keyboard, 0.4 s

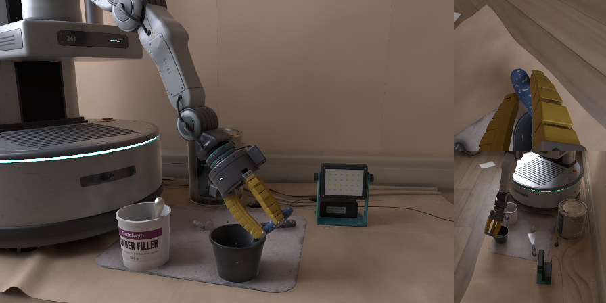R 81 276 629, 58 72 -38, -57 3 -82, 37. Camera 402, 0 21 98, 100 1 0

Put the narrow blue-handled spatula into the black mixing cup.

> z20
